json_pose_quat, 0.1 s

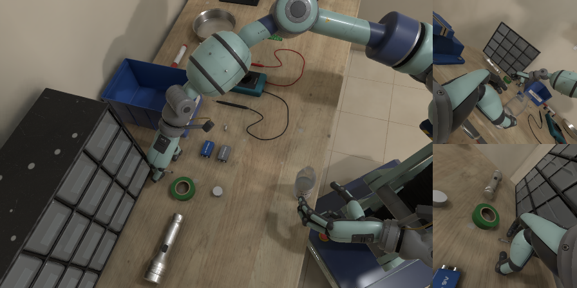R 720 -363 3, 8 -13 -99, 86 51 0, 24, tips 17 20 106, 17 74 107, 6 44 75, -10 40 66. L 439 -89 97, 0 -95 -31, -100 0 0, 66, tips 15 -7 125, 24 -88 125, 6 -87 125, -10 -40 67. Camera 671 58 771, -11 -48 -87, -90 42 -12
{"right": {"position": [0.720, -0.363, 0.003], "rotation": [0.068, 0.493, 0.867, -0.037], "gripper": 0.024, "thumb": [0.017, 0.020, 0.106], "index": [0.017, 0.074, 0.107], "middle": [0.006, 0.044, 0.075], "ring": [-0.010, 0.040, 0.066]}, "left": {"position": [0.439, -0.089, 0.097], "rotation": [0.418, 0.571, -0.571, 0.416], "gripper": 0.066, "thumb": [0.015, -0.007, 0.125], "index": [0.024, -0.088, 0.125], "middle": [0.006, -0.087, 0.125], "ring": [-0.010, -0.040, 0.067]}}

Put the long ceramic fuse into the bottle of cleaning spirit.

{"right": {"position": [0.720, -0.363, -0.003], "rotation": [0.067, 0.493, 0.867, -0.038]}, "left": {"thumb": [0.015, -0.006, 0.125], "middle": [0.007, -0.087, 0.125]}}
